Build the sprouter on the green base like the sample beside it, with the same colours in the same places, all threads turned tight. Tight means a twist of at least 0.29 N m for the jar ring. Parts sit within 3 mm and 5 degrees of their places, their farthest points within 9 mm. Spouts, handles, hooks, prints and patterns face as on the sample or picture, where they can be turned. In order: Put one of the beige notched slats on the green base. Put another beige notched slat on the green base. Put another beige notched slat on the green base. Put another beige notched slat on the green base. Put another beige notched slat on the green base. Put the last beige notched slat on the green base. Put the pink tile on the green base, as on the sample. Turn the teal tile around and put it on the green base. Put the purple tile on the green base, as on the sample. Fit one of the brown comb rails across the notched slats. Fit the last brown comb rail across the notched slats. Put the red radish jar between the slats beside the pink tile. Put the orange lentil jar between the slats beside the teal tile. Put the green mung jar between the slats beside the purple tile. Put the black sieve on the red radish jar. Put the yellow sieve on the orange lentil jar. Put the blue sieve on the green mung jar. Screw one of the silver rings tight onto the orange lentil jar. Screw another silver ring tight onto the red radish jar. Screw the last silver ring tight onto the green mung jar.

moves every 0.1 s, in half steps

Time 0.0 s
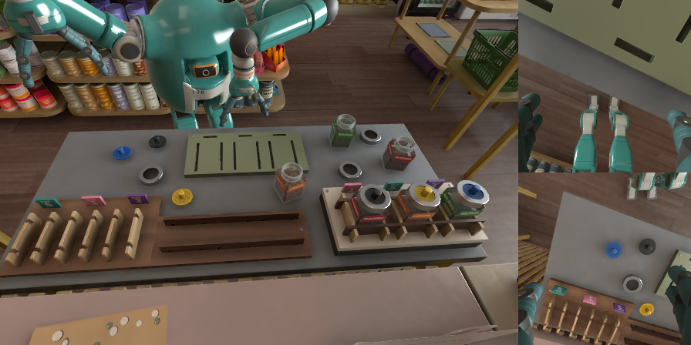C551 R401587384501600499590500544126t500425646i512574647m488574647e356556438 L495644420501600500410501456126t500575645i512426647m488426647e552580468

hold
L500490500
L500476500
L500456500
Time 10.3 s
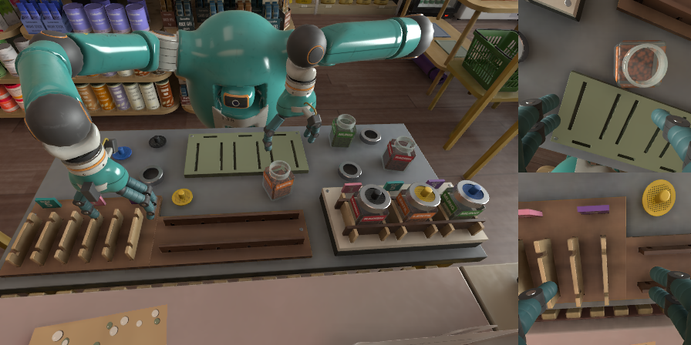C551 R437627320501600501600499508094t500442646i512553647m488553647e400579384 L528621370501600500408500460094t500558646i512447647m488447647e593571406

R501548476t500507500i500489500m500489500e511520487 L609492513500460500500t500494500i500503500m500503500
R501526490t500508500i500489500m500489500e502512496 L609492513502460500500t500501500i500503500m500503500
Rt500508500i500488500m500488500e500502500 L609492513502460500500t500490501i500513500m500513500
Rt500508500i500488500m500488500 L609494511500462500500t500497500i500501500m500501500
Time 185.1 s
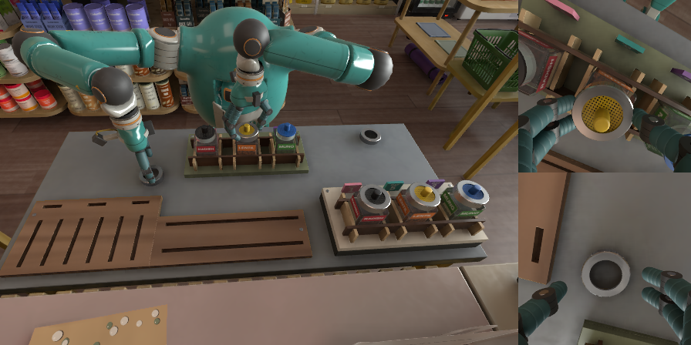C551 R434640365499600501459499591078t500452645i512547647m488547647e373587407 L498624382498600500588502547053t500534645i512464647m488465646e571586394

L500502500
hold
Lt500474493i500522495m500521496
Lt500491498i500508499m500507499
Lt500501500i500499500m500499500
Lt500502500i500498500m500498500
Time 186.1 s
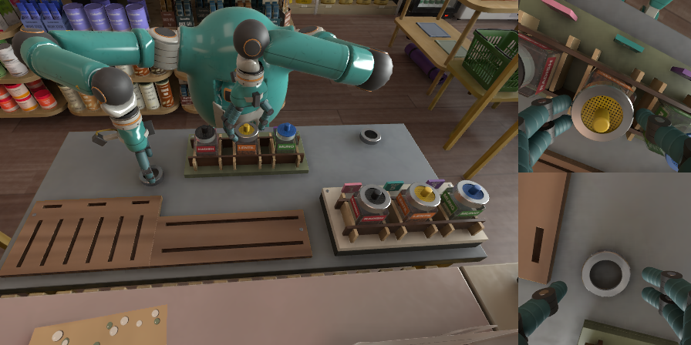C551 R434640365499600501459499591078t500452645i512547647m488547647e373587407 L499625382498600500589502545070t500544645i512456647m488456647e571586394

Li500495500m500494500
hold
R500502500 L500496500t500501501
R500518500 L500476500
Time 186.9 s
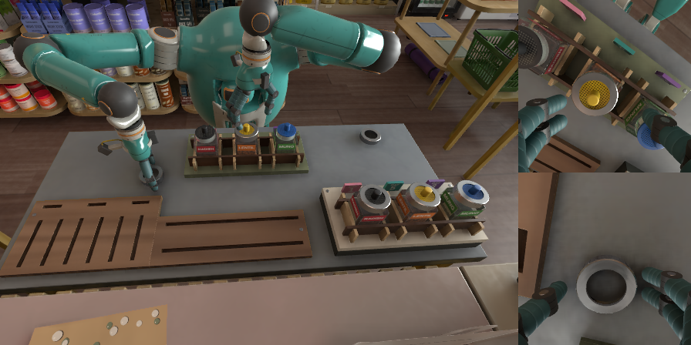C551 R434647364499600501459499591078t500452645i512547647m488547647e373589407 L503613384498600499577502563079t500548646i512453647m488453647e573577398

L553496513502428500500
L557510513502424500500
R500500500500500500500 L555510513502424500500
L555512513504424500500
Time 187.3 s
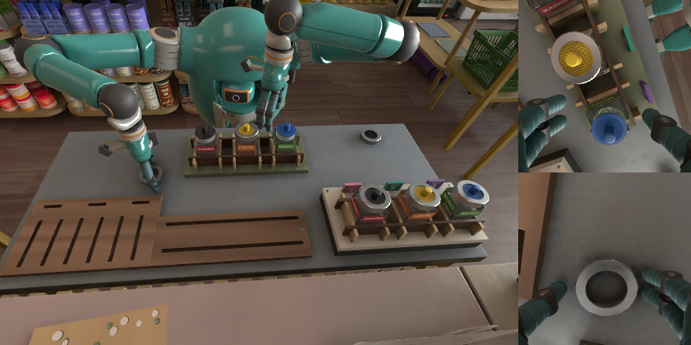C551 R434648364499600501459499591078t500452645i512547647m488547647e373590406 L515615386499600500531501595079t500548646i512453647m488453647e585575405

L555514513502424500500e550492537
L555514513502424500500e553490543
L555512513502424500500
Ri500501500 L555512513502424500500
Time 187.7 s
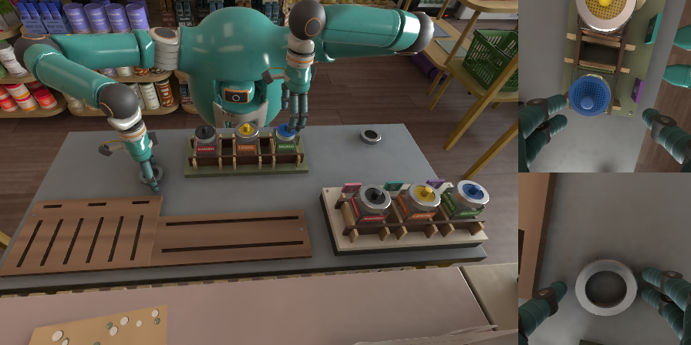C551 R434648365499600501459499591078t500452645i512547647m488547647e373590406 L527618389499600500473500596079t500548646i512453647m488453647e596573414

L555514513502424500500
L555514515502424500500
L555514515502424500500e541498550
L555514513502424498500
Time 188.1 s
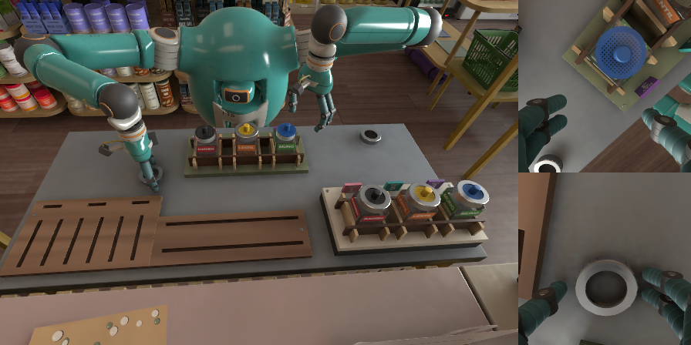C551 R434648365499600501459499591078t500452645i512547647m488547647e373590406 L540621393499600500425499566079t500548646i512453647m488453647e606574424

L555512513502424498500
L555512513502424500500
L557514513502424500500
L555514513502426500500
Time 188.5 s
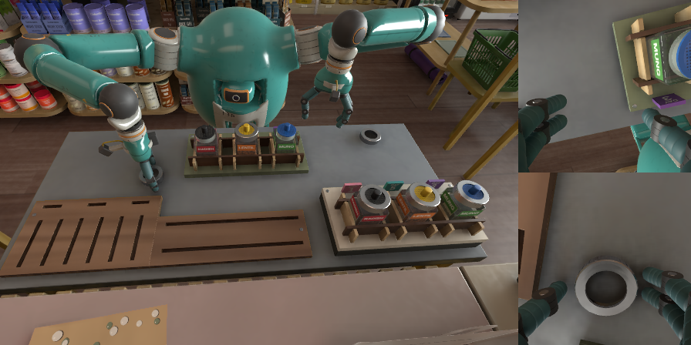C551 R434648365499600501459499591078t500452645i512547647m488547647e373590407 L552624396499600500401499514079t500548646i512453647m488453647e614576434

L555514513502426500500
L555514513502424498500
L555514513502424498500
L555512513500424500500
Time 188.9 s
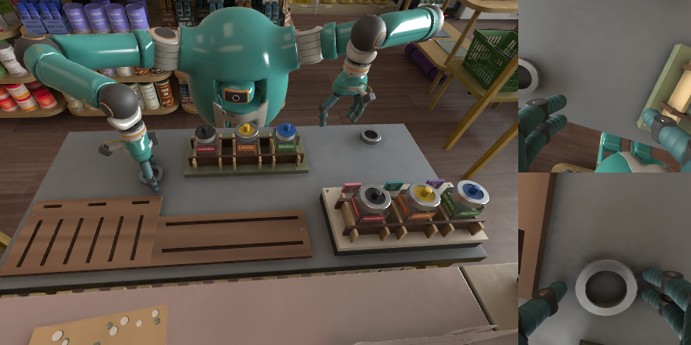C551 R434648365499600501459499591078t500452645i512547647m488547647e373590407 L564627398499600501409500458079t500548646i512453647m488453647e620579445

L555512513500424500500
Ri500499500 L555514515502424498500
L555514513502424498500
L555514513500424500500
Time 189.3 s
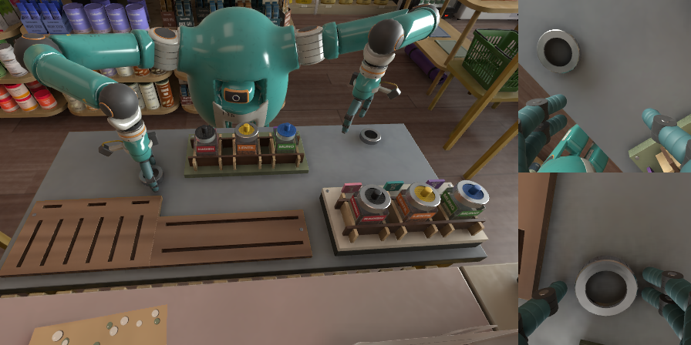C551 R434648365499600501459499591078t500452645i512547647m488547647e373590407 L576629401500600500447500415079t500548646i512453647m488453647e624582456

L555514513500424500500
L555514513502424500500
L557514513502424500500
L555520513500424498500
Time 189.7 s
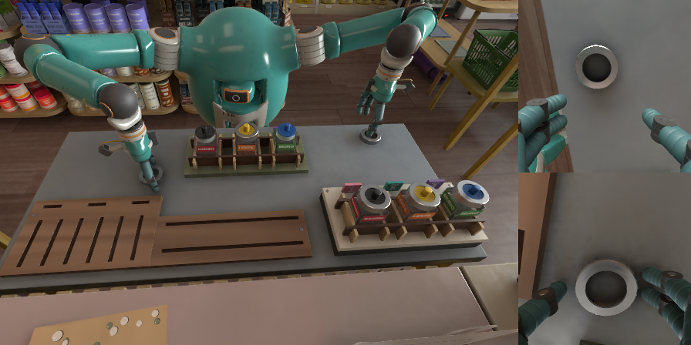C551 R434648365499600501459499591078t500452645i512547647m488547647e373590407 L589633405499600501503501400079t500548646i512453647m488453647e626585467

L553526513500428498500e504516540
L543532509500444500500e502514532
L528534506500460500500
L514524505502480498500
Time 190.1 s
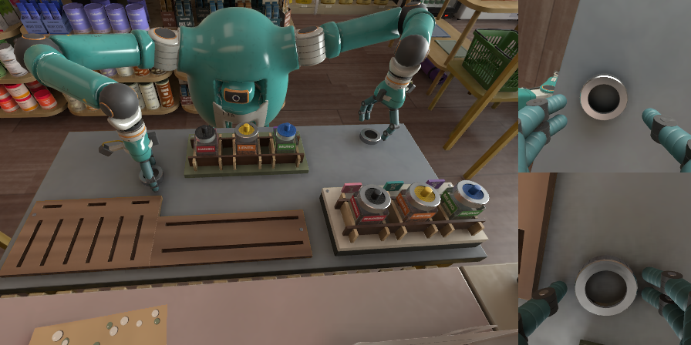C551 R434648365499600501459499591078t500452645i512547647m488547647e373590406 L597640407500600501540501408079t500548646i512453647m488453647e626587475

hold
L500500500500500500500
hold
Rt500504500i500496500m500496500
